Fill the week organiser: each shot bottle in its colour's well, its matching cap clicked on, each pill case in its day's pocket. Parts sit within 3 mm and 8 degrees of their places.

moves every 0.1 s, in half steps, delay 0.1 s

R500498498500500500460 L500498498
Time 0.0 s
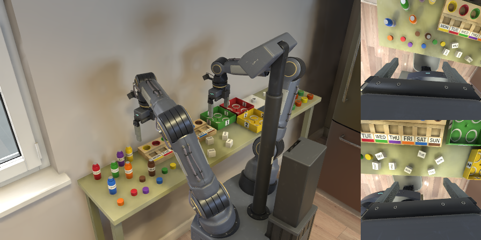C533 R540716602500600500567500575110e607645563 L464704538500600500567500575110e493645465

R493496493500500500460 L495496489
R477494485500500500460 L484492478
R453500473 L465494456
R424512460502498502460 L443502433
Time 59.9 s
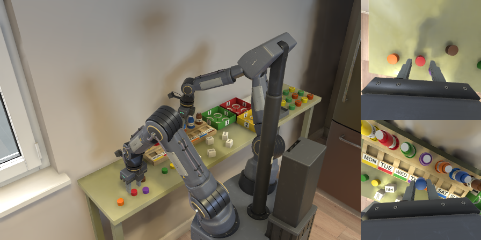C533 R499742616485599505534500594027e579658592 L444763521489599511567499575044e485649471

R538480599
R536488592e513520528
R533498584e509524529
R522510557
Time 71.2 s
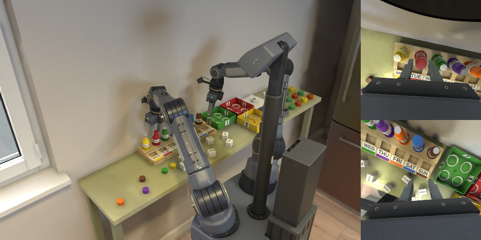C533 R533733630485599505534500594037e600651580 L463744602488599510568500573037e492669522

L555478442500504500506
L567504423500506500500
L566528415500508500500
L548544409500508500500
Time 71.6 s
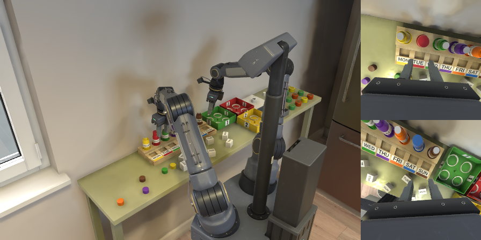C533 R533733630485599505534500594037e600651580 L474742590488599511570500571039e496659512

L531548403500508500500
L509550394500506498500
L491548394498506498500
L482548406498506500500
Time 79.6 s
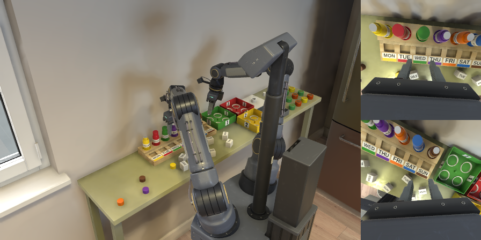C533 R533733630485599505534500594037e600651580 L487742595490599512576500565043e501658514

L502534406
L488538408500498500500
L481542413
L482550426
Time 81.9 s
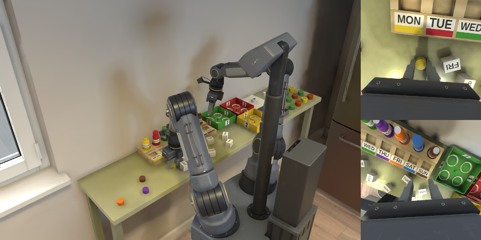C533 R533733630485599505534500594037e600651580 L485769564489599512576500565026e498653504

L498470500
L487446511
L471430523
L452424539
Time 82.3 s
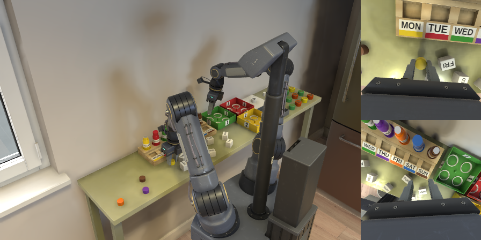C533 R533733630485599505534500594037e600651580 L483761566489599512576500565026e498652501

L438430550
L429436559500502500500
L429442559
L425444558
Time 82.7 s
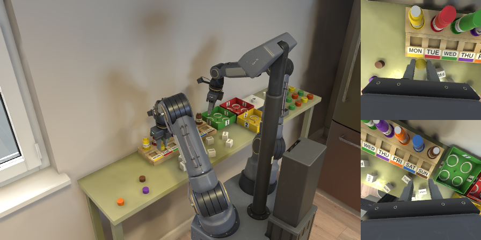C533 R533733630485599505534500594037e600651580 L468746578490599511576500565026e492655503

L425446558
L429464557
L438488550
L458510532
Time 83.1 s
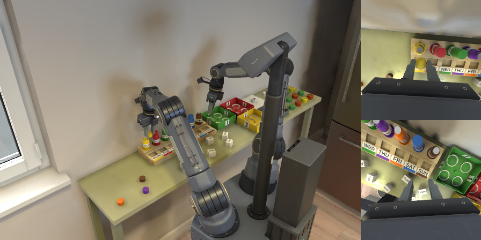C533 R533733630485599505534500594037e600651580 L454738590490599511576500565026e487663512

L482520514
L498514502
hold
hold
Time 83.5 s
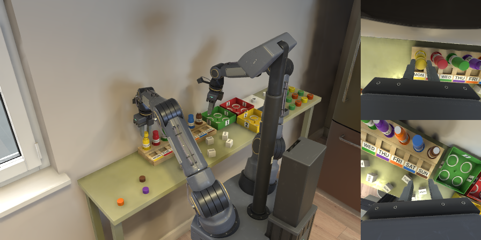C533 R533733630485599505534500594037e600651580 L451742592490599512576500565026e486666514

L500506496
L500512496
L500518496500502500500
L500518498
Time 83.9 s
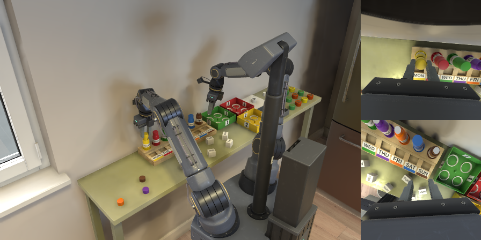C533 R533733630485599505534500594037e600651580 L451743592490599512576500565026e485666514

L500522498
L498524498
L498526498
L498532500
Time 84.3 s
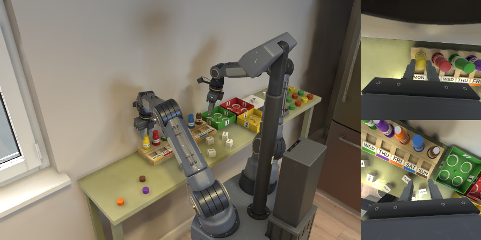C533 R533733630485599505534500594037e600651580 L451746592490599512577500564026e485666515

L498534500
L498532498
L498518498
L500504496
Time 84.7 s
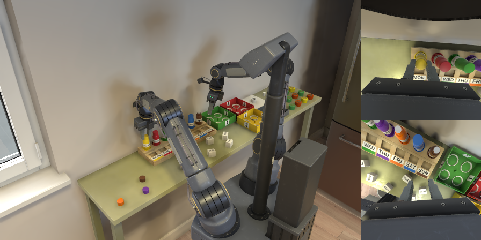C533 R533733630485599505534500594037e600651580 L451746592489599513577500564026e485667515

L500494496
L500486496
hold
L502490496
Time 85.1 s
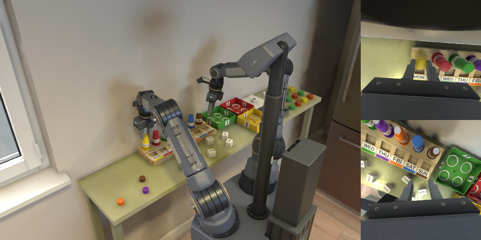C533 R533733630485599505534500594037e600651580 L451745592490599512577500564026e485666515

hold
hold
L500502498
L500506498
L500508498
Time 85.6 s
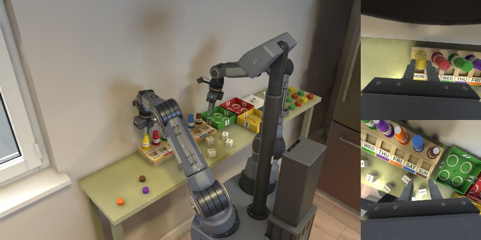C533 R533733630485599505534500594037e600651580 L451745592490599512577500564026e485666515

L500506498502500500510
hold
hold
hold
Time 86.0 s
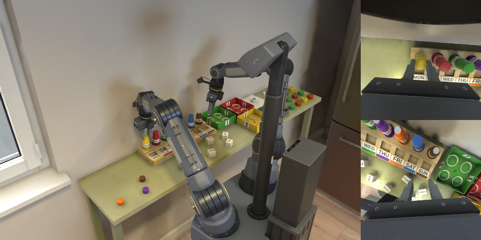C533 R533733630485599505534500594037e600651580 L451746592490599512577500564026e485666514

hold
hold
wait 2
L500482496
L503466488
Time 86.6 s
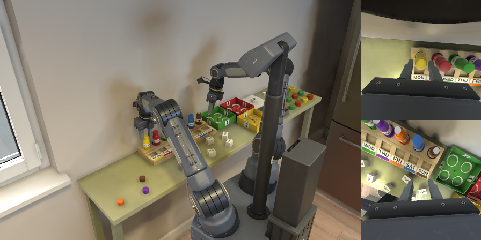C533 R533733630485599505534500594037e600651580 L451746592490599512577500564036e485666514

L516460462
L530470431502502502507
L540490410504504502500
L541512404504506502500
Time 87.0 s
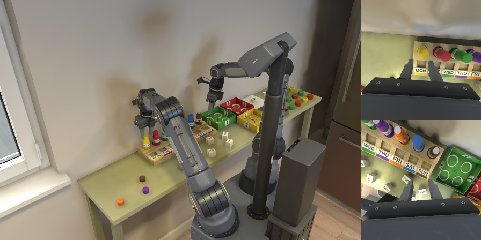C533 R533733630485599505534500594037e600651580 L454740585489599513577500564036e487659507

L537526401502506502500
L531528403502506502500
L521532398504504502500
L509532396504504502500
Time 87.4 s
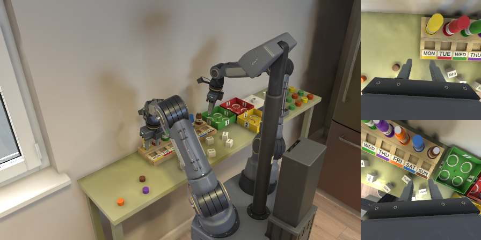C533 R533733630485599505534500594037e600651580 L462744566488598516580500560043e491650490

L497532397502506502500
L487532398502506502500
L479534397504504502500
L475536399504504502500
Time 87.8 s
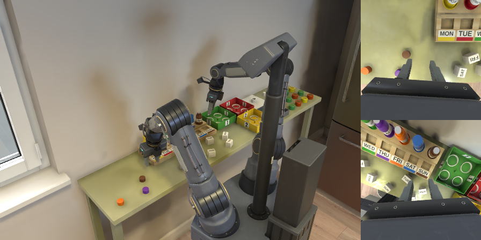C533 R533733630485599505534500594037e600651580 L461751543486597519582500557043e492646472

L476540409502504502500
L480540425502504502500
L487536450
L493528473500500500500
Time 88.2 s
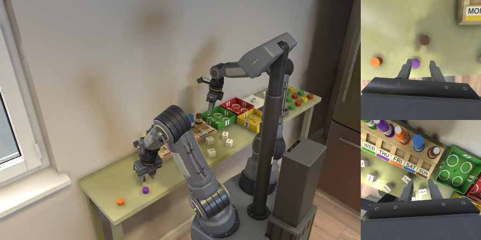C533 R533733630485599505534500594037e600651580 L457759527486597522584500555043e491646465

L499516492
hold
hold
hold
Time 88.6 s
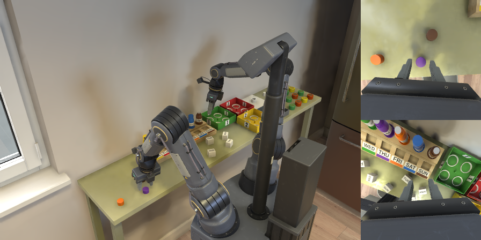C533 R533733630485599505534500594037e600651580 L456763524486597522584500555043e489647466

hold
hold
hold
L500500500
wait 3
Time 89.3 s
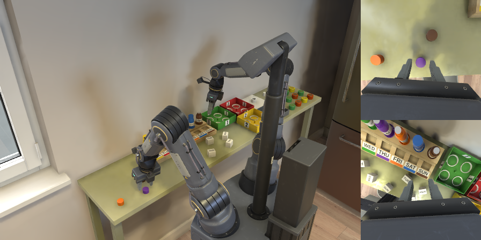C533 R533733630485599505534500594037e600651580 L456763524486597522584500555043e489647466

L502508498
L502518498
L502524498
L500524498500500500460
L500518498500500500460
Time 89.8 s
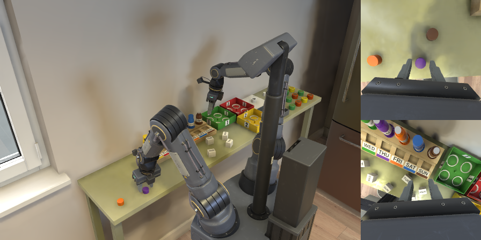C533 R533733630485599505534500594037e600651580 L456766524486597522584500555043e488648469

L500510498500500500460
hold
L502500498500500500471
hold
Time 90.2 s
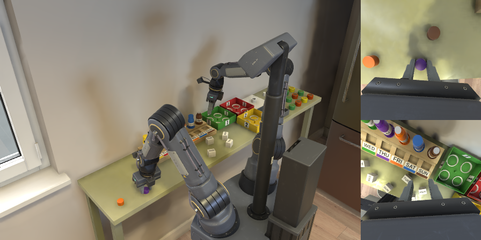C533 R533733630485599505534500594037e600651580 L456769524486597522584500555027e486648471

hold
hold
L500500498
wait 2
L502486500
L503472508
L512458536
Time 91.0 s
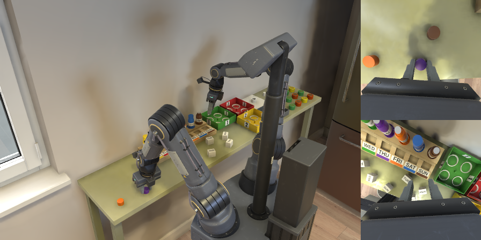C533 R533733630485599505534500594037e600651580 L456768524486597521584500555027e487648470

L519452564
L529452590
L531460600
L533464606
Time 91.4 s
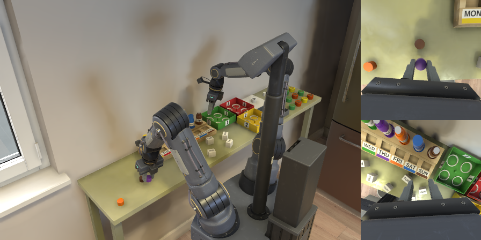C533 R533733630485599505534500594037e600651580 L460758538486597521584500555027e490647475

L533466606
L533466604
L535466606502502500500
L533466604
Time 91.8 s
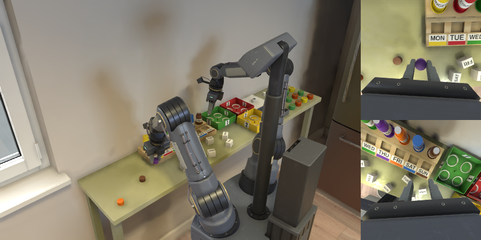C533 R533733630485599505534500594037e600651580 L466752558486597521584500555027e492648485

L533466606
L533466606
L533466606
L533466606
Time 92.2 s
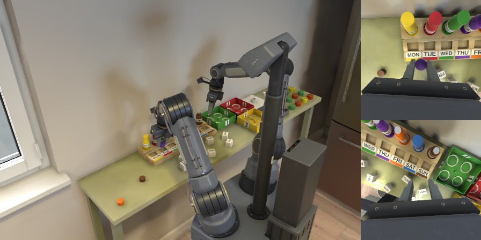C533 R533733630485599505534500594037e600651580 L473745580486597521584500554027e495652499

L533466608
L531470606
L533474606502502500500
L530490598
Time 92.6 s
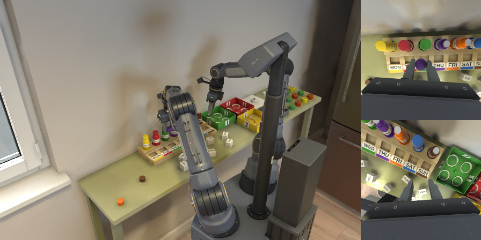C533 R533733630485599505534500594037e600651580 L480738605486597521584500554027e500663520

L525506585
L516518554
L507522525
hold
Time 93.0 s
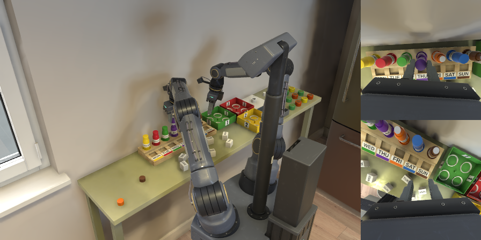C533 R533733630485599505534500594037e600651580 L485740620486597521584500553027e502673530

L498504498
hold
hold
L500498498
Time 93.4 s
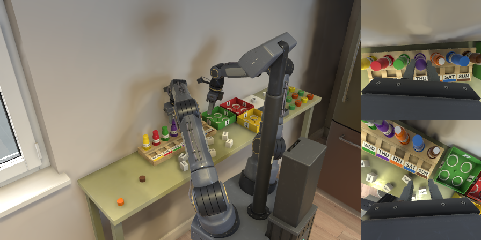C533 R533733630485599505534500594037e600651580 L485742621486597522584500554027e502674531

hold
L500502496
L500508496
L498514496
L498518496
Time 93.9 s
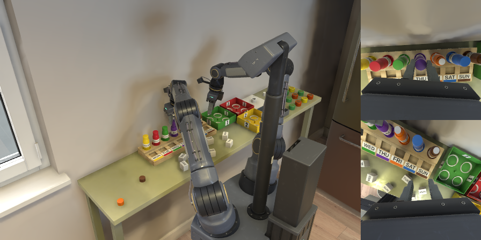C533 R533733630485599505534500594037e600651580 L485743621486597522584500554027e502674531

L500520498
L500522498
L500524498
L498528500
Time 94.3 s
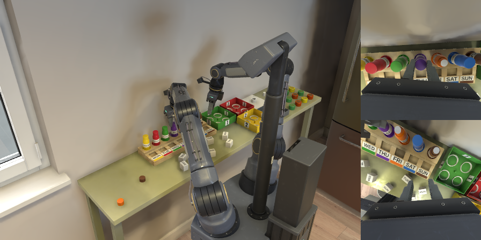C533 R533733630485599505534500594037e600651580 L485746621486596522584500554027e502675531

L498532502
L498534500
L498526498
L500510496
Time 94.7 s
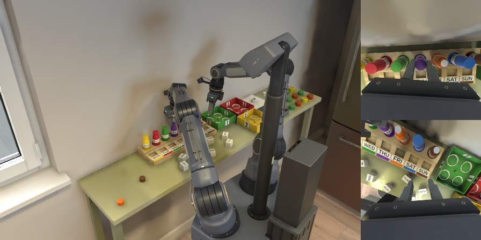C533 R533733630485599505534500594037e600651580 L485746621486596523584500554027e502675532

L500498496
L500490496
L502486496
hold
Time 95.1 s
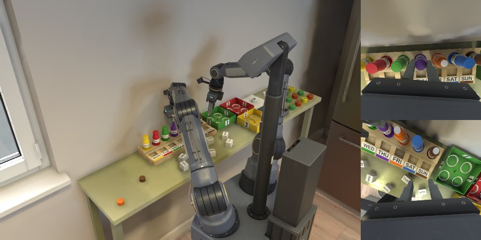C533 R533733630485599505534500594037e600651580 L485746621486597522584500554027e502675531

L502492496
hold
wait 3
L498498496
hold
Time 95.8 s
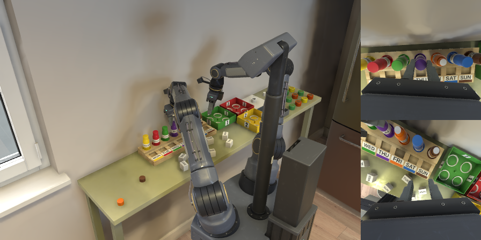C533 R533733630485599505534500594037e600651580 L485744621486597522584500554027e502674531

hold
L500498496
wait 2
L500502496
L500506496
L500508496
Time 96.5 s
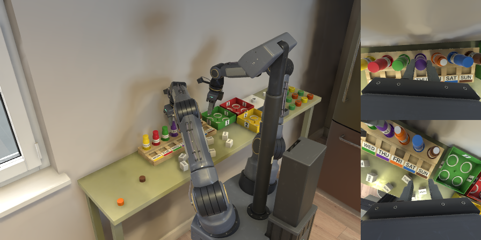C533 R533733630485599505534500594037e600651580 L485745621486597522584500554027e502674531

L500504496500500500510
L500502496
hold
hold
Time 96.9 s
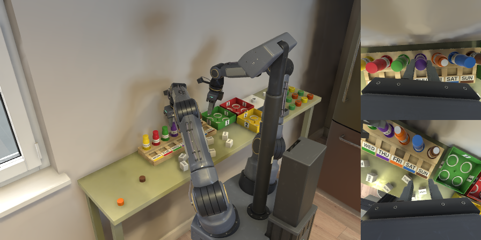C533 R533733630485599505534500594037e600651580 L485746621486596522584500553027e502674531

hold
hold
hold
hold
L500480498
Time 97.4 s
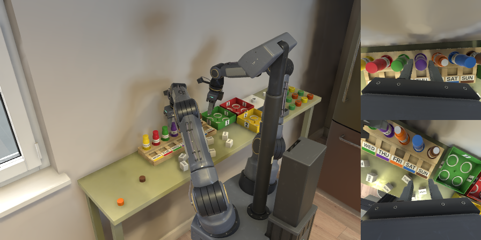C533 R533733630485599505534500594037e600651580 L485746621486597522584500554037e502674531

R498498496 L500460496
R489496487 L498432484
R477494473500502500507 L494424465
R457500451500504498500 L483444434
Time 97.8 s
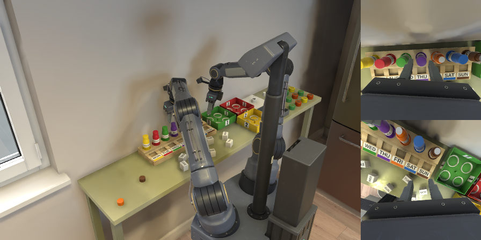C533 R532732629485599505534500594037e600651580 L484737619486596522585500553037e502672529

R441512433500508498500 L476480405498500500506
R430518422500510496500 L472506390
R430520422498512496500 L474518389500498500500
R432522422498514496500e453512525 L474522391
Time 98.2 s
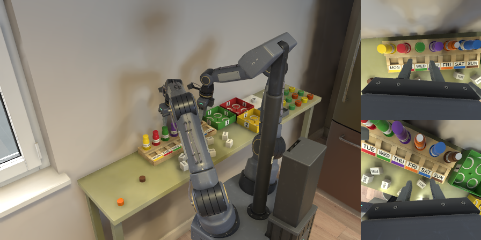C533 R519735616488599506540500592044e595651581 L479733600486597522584500554043e499659514

R432522422498516498500 L469524392
R430522420498514498500 L465524394
R426522420496514498500 L461524391
R428522422496514496500 L461524393
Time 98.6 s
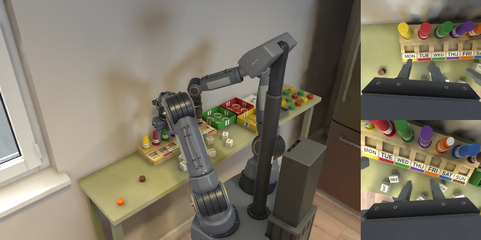C533 R505740600491599506549500587044e585653586 L473738579486596522584500554043e496651497

R430522422496516496500 L459524397
R430522422498516498500 L455524397
R430522420498514498500 L453524398
R430522420498514498500 L451524398
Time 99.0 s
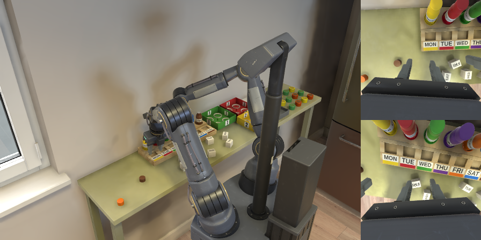C533 R490745584494600504558500581044e568656586 L464744558486596522584500554043e493647482

R430522422496514498500e415530485 L448524402
R430522422496514498500e416532481 L446524404
R430522424496514498500e416534473 L446524406
R430522422498516498500e416534463 L442524405500498500500
